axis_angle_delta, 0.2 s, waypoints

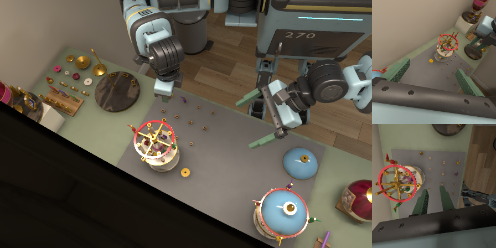R 360 -454 278, 0 -16 -99, -100 4 -1, 28. L 477 -207 367, 26 -72 -64, -94 -34 0, 110. Base. Camera 791 -258 1051, -39 -14 -91, -14 99 -9

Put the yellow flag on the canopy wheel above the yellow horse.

right position: -4.4 -1.3 -4.7; rotation: 0.98 0.08 -0.17 2.8
left position: 0.0 0.0 0.0
base: 0.0 0.0 0.0
